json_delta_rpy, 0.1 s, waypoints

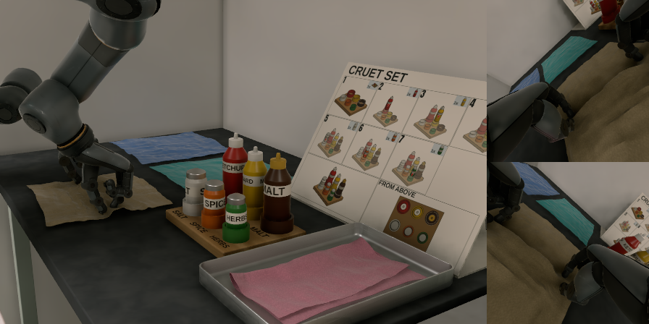R 404 -52 15, -2 0 -100, 100 6 -2, 0, tips 18 35 122, 25 60 123, 6 44 72, -13 40 64. L 409 140 15, -2 1 -100, -100 7 2, 0, tips 18 -40 120, 24 -54 121, 6 -44 72, -13 -41 64. Base. Camera 93 -1015 390, 51 81 -28, 85 -53 1

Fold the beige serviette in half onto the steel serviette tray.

{"right": {"position": {"x": 0.5, "y": 0.6, "z": 0.1}, "rotation": {"roll": 0.1, "pitch": -0.7, "yaw": -0.7}, "thumb": {"thumb_x": -0.4, "thumb_y": 1.8, "thumb_z": -0.7}, "index": {"index_x": 0.0, "index_y": 0.0, "index_z": 1.0}, "middle": {"middle_x": 0.0, "middle_y": -0.1, "middle_z": -2.1}, "ring": {"ring_x": 0.0, "ring_y": 0.1, "ring_z": -2.0}}, "left": {"position": {"x": 0.4, "y": -0.1, "z": 0.3}, "rotation": {"roll": 0.0, "pitch": -0.6, "yaw": -0.6}, "grip": 0.16, "thumb": {"thumb_x": -1.0, "thumb_y": 17.0, "thumb_z": 4.0}, "index": {"index_x": 1.0, "index_y": -15.0, "index_z": 4.0}, "middle": {"middle_x": 0.0, "middle_y": 0.0, "middle_z": 2.8}, "ring": {"ring_x": 0.0, "ring_y": -0.1, "ring_z": 3.5}}}
